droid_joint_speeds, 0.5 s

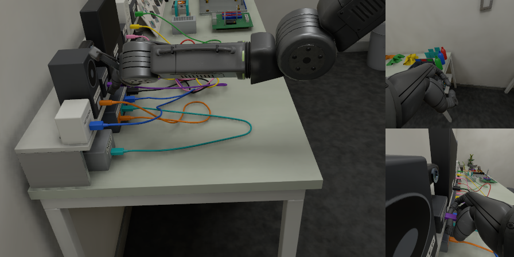R joints 26 26 24 54 -41 -60 120, 490 -677 895, 48 -43 -76, -58 -81 10, 1, tips 11 30 90, 17 49 94, 5 38 52, -9 36 47, -18 36 43. L joints 132 13 146 127 -70 -59 -120, 420 304 1042, 4 -50 -87, -100 -9 0, 4, tips 15 -27 91, 15 -51 92, 6 -36 62, -8 -34 56, -18 -33 50. Torso joints 822. Base. Camera 630 117 1317, -32 -75 -58, -90 43 -6

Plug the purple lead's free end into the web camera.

[-0.06, -0.01, 0.02, 0.09, 0.02, -0.02, -0.03, 1.00, 0.000, 0.000, 0.000, 0.000, 0.000, 0.000, 0.000, 0.000, 0.000, 0.000, 0.000, 0.000, 0.000, 0.000, 0.000, 0.00, 0.00, -0.01, 0.01, 0.00, -0.01, -0.01, 0.95, 0.000, 0.000, 0.000, 0.000, 0.000, 0.000, 0.000, 0.000, 0.000, 0.000, 0.000, 0.000, 0.000, 0.000, 0.000, 0.000, 0.000, 0.000, 0.000]
